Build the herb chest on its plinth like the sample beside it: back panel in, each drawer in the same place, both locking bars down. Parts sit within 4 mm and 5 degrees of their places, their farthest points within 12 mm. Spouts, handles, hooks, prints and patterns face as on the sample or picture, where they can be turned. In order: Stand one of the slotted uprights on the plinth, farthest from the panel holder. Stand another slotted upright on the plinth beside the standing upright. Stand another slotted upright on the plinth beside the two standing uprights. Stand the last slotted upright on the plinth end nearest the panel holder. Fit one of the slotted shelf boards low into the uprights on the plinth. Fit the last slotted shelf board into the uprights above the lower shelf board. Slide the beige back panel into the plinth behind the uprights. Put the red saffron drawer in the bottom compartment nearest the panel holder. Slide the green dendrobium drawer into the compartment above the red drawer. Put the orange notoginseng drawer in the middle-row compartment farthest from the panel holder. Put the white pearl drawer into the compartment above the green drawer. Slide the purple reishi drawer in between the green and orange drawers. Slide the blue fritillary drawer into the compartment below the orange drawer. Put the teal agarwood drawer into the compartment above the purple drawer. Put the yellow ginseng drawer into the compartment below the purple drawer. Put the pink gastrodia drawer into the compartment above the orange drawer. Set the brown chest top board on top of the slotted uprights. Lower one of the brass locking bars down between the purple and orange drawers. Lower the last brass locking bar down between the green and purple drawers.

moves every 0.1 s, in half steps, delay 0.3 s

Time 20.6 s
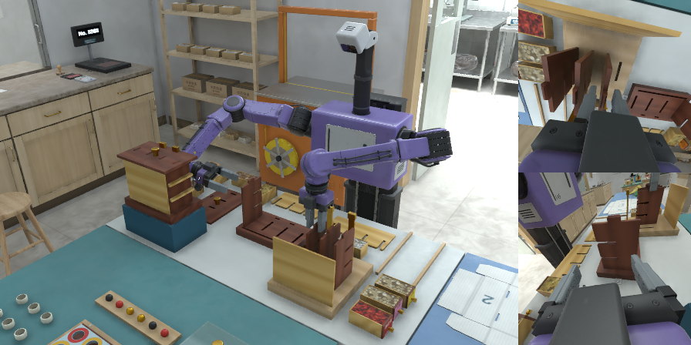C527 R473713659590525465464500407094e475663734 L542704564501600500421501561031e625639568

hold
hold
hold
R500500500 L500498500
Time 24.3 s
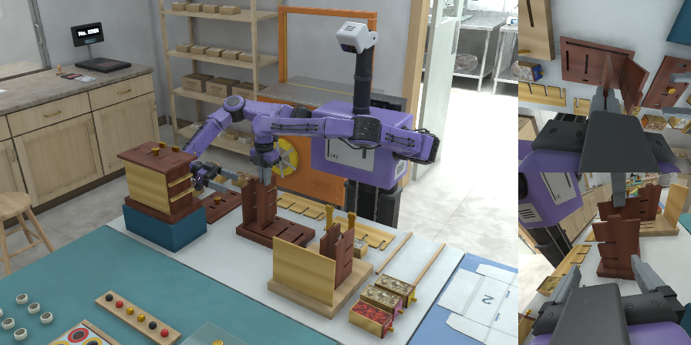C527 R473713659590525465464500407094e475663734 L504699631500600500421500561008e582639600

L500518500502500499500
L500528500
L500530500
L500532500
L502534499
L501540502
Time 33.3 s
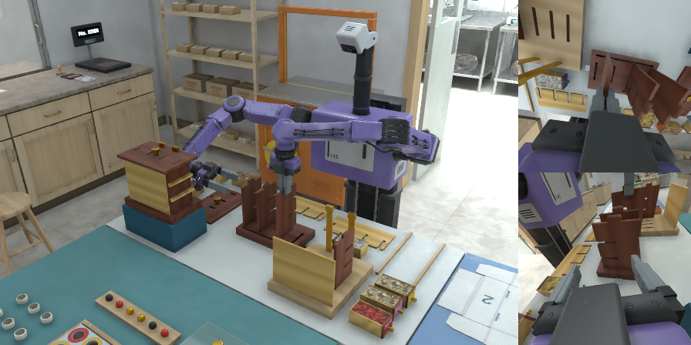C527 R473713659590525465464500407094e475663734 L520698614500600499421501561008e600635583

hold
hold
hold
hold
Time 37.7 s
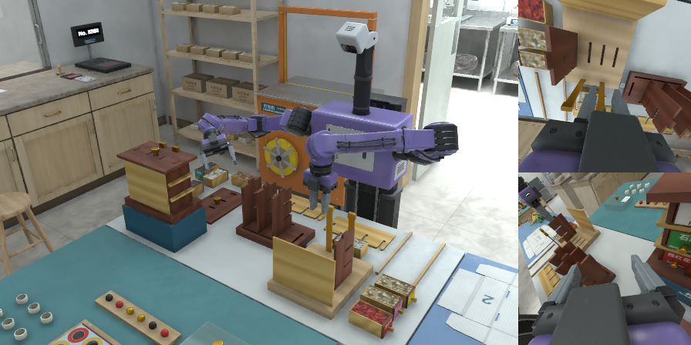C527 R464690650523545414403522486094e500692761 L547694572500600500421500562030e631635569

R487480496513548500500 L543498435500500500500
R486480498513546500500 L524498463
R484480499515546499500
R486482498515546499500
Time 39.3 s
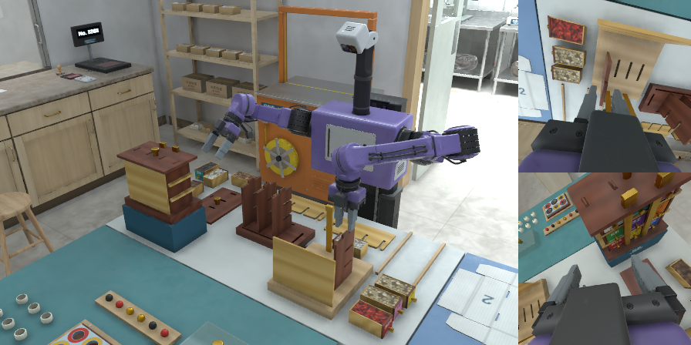C527 R455677649443570457447509584094e484670751 L562694550500600500421500561030e644637568

R495486503509530500500
R496492502506518499500
hold
hold
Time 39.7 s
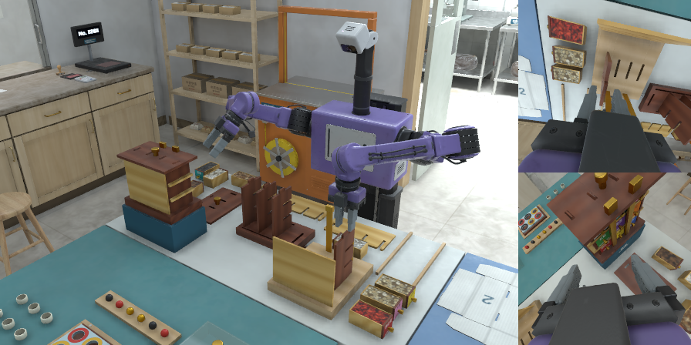C527 R454673650435573478471503596094e477663739 L562694550500600500421500561030e644637568

L500500500
hold
hold
hold
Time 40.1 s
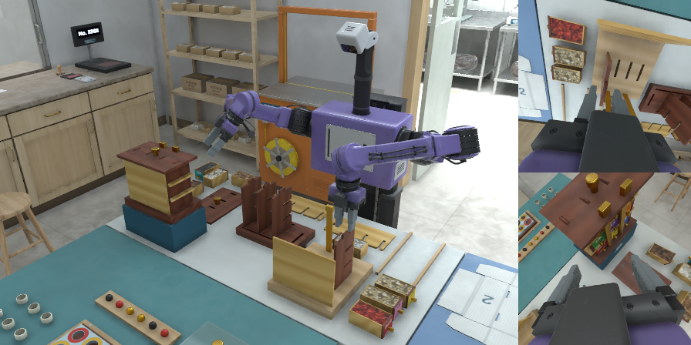C527 R453672650434574486479500598094e475661735 L562694550500600500421500561030e644637568

L498512501
L498526501
L496546502
L498558501
L498556501
L498544501
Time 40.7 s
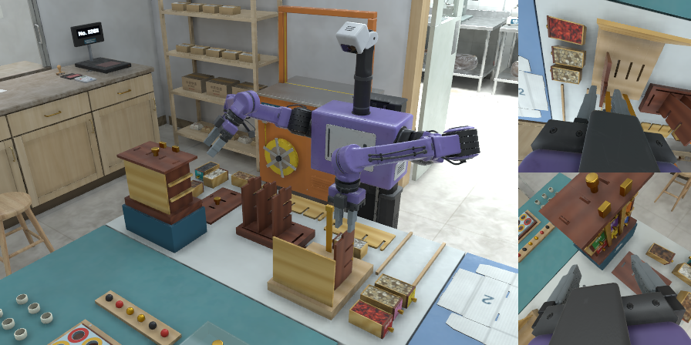C527 R454672650434574486479500598094e475661735 L562695550500600500421500561030e644638567

L500526500
hold
hold
L500500500500500500470
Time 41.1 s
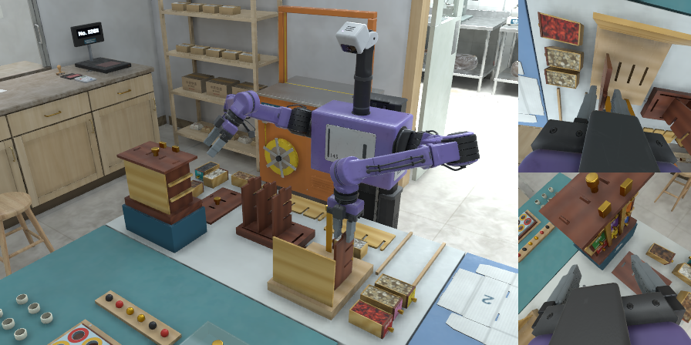C527 R454672650434574486479500598094e475661735 L561704550500600500421500561030e643641566

hold
hold
hold
L500498500
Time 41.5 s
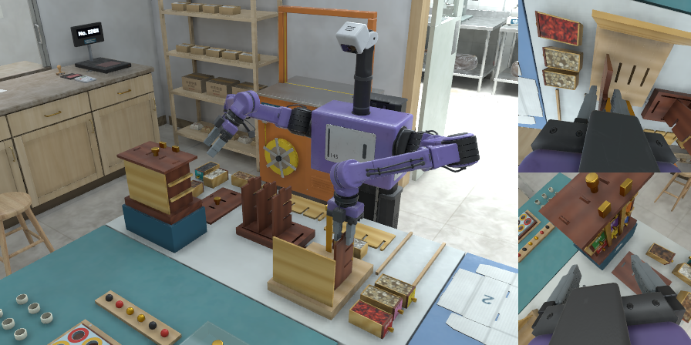C527 R454672650434574486479500598094e475661735 L561706550500600500421500561016e643642565

L500486500
L500470500
L500456500
R501498502 L501452502
L500466500
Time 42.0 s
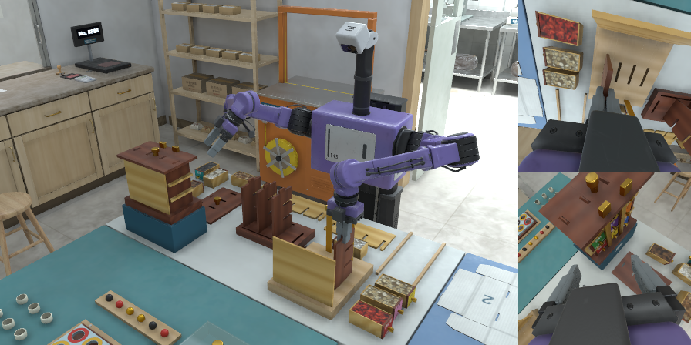C527 R454673650434574486479500598094e475661735 L561705550500600500421500561008e643642565

L500480500
hold
hold
hold
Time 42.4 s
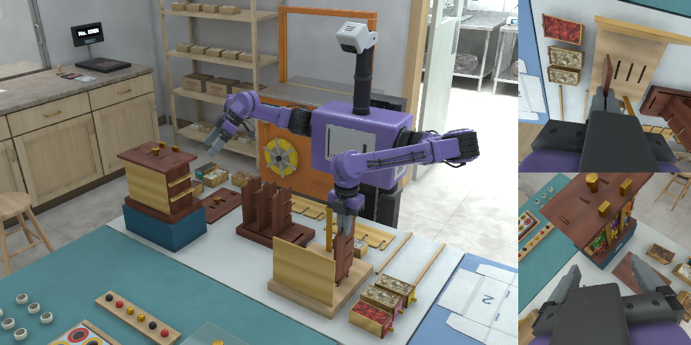C527 R454672650434574486479500598094e475661735 L561698550500600500421500561008e644639567

L485498515
L465496532
L437492557
L417492579
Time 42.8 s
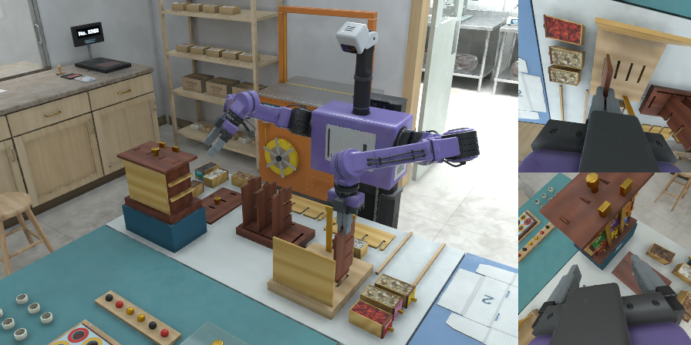C527 R454672650434574486479500598094e475661735 L561698550500600500421500561008e643638567

L404492597
L402494607
L411496614
L422496619
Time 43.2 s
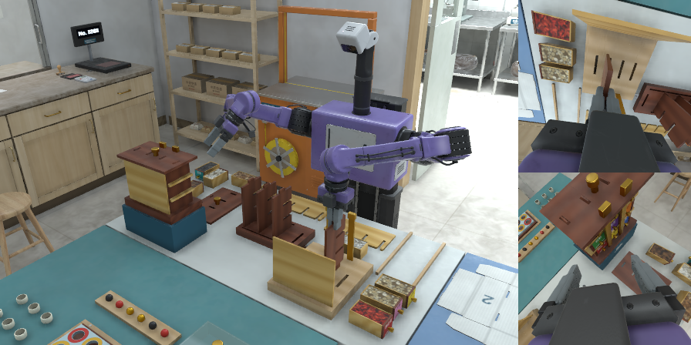C527 R454672650434574486479500598094e475661735 L553697557500600500421500561008e636637568

L440498628
L456500636
L472508641
L485514636
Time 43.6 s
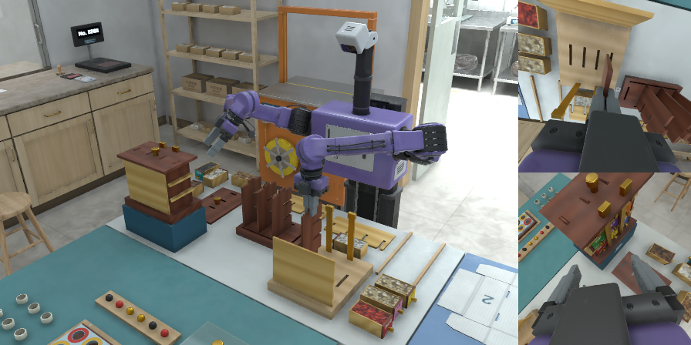C527 R453672650434574486479500598094e475661735 L538696576501600500421500561008e621635571

L495516615
L501512588
L502506551
hold
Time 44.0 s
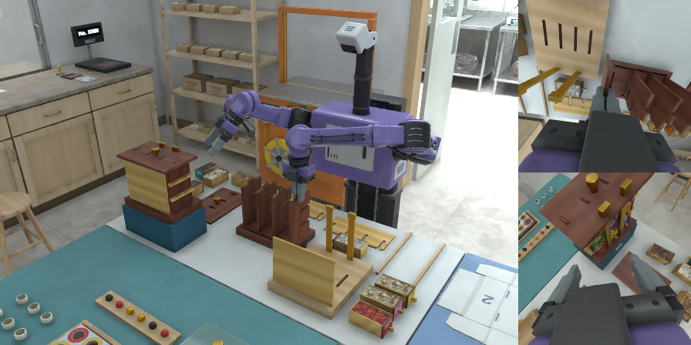C527 R453672650434574486479500598094e475661735 L531697599500600500421500561008e612634576

hold
hold
hold
hold
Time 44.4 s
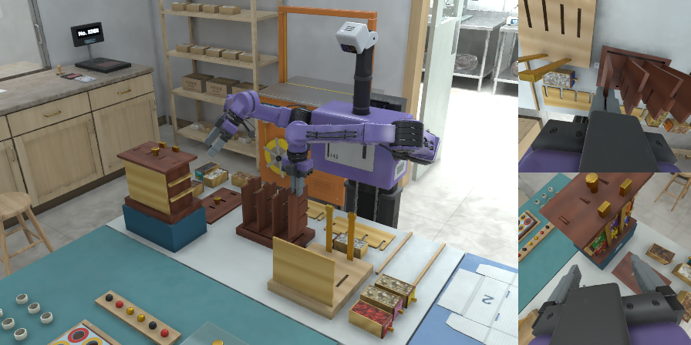C527 R453672650434574486479500598094e475661735 L531699610500600500421500561008e608634577

hold
L501508502
L499518503
L499528503
L499532503
L500534500
L502534499
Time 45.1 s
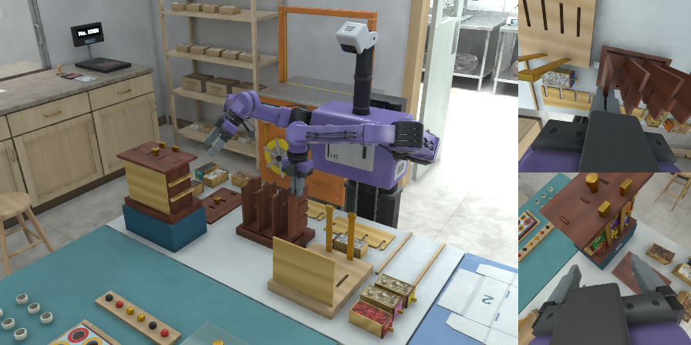C527 R454672650434574486479500598094e475661735 L531700611500600500421500561008e608635577

L502538499
L500540500
L499532498
hold
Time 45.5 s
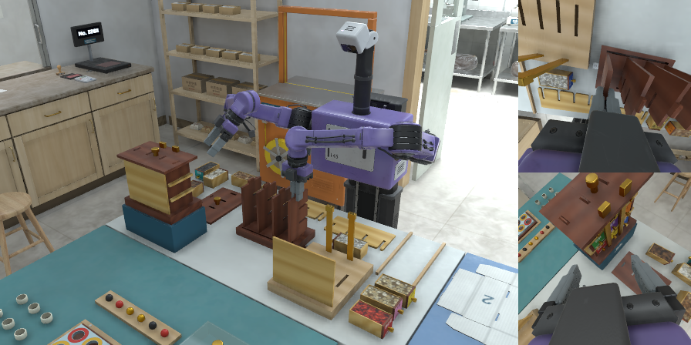C527 R454672650434574485479500598094e475661735 L531704611500600500421500561008e607637577

L502520499
L502512499
L502506499
L500500500
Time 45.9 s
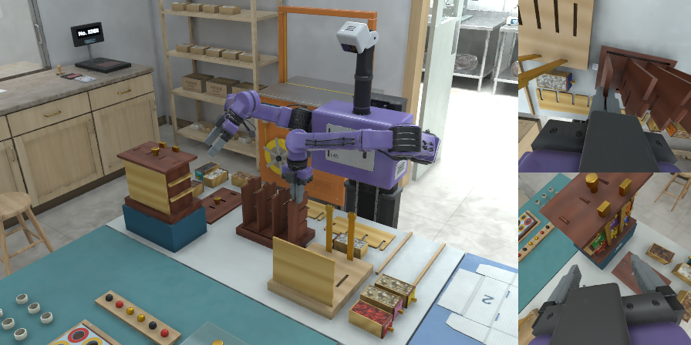C527 R454672650434573485479500598094e475661735 L531706611500600500421500561008e606638576

L500498500
hold
hold
L500498500500500500522
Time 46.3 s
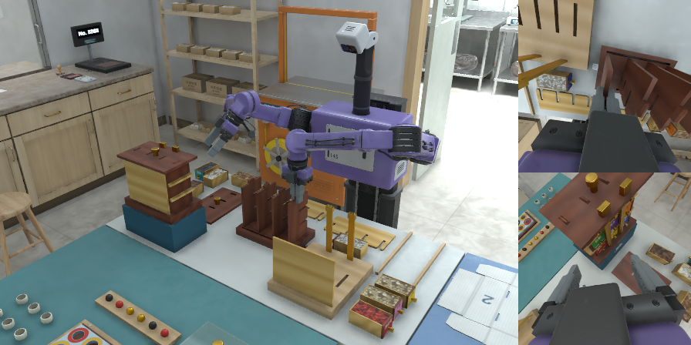C527 R454672650434574486479500598094e475661735 L531706611500600500421500561008e607638576

hold
hold
hold
L502498499
L502484499
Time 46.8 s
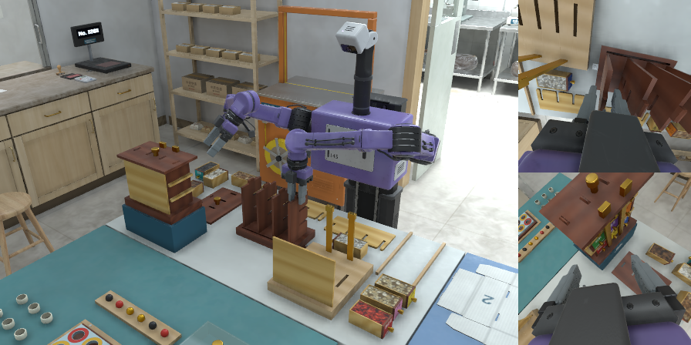C527 R454672650434574486479500598094e475661735 L531706611500600500421500561030e607638576

L502464499
L501438497
L503424489
L516434458
L527458423
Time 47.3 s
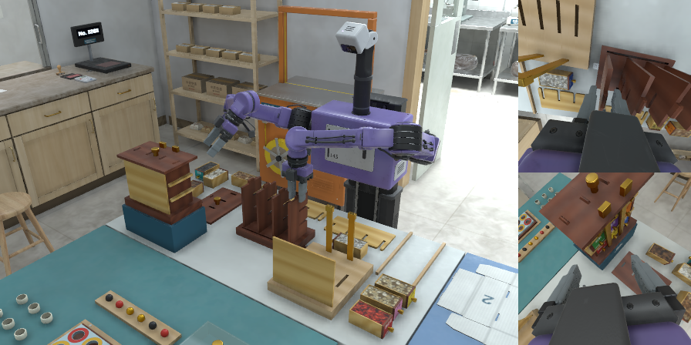C527 R454672650434574486479500598094e475661735 L531703611500600500421500561030e607637577

L538484395
L540500382
L542508381
L541510388
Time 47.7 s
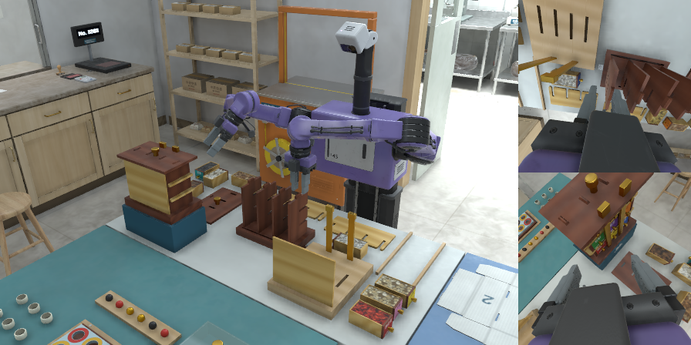C527 R453672650434574485479500598094e475661735 L534693603500600500421500561030e612632577

L533508408
L523506432
L513502460
hold
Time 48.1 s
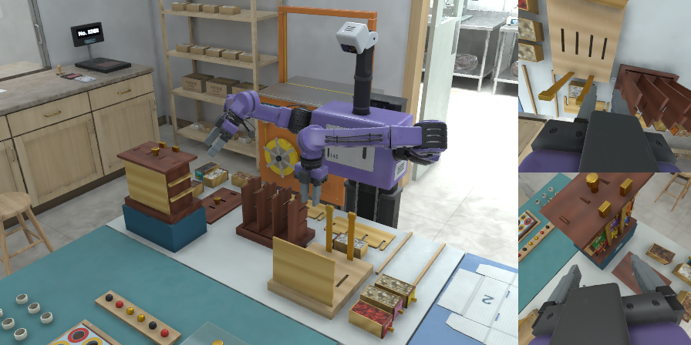C527 R454672650434574486479500598094e475661735 L541694583500600500421500561030e623634572

hold
hold
hold
hold
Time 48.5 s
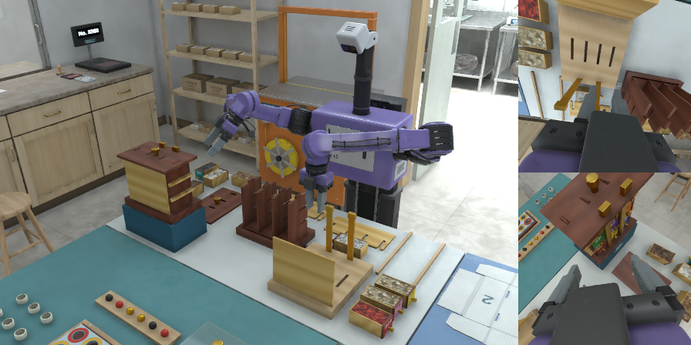C527 R454672650434574486479500598094e475661735 L543694576500600500421500561030e627635570

B493500495
B482500485
B468501475
R505496513 L504494512 B456501469
B445501462
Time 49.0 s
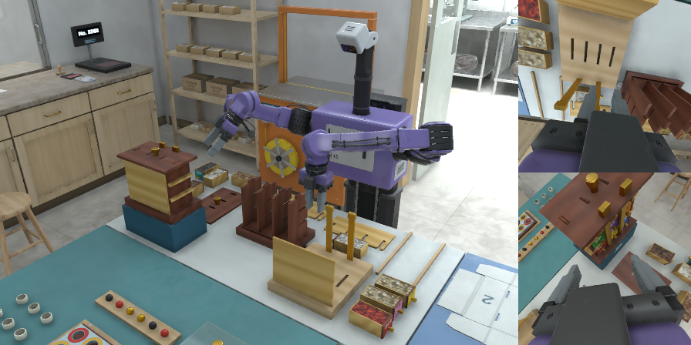C527 R454672651434574486479500598094e476661736 L543694577500600500421500561030e626634571

R505496506 L503498505498500501500 B437502455
B433502448
B432503445
B434503446
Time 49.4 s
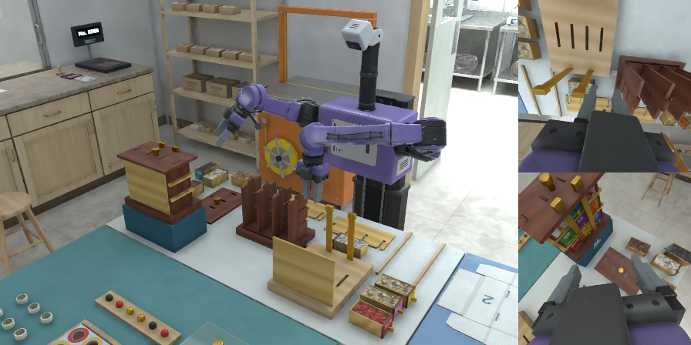C527 R461673678433574492489500599094e492661761 L543694596500600500427500569030e626635581

B438502449
B446502458
B456501464
B468501473
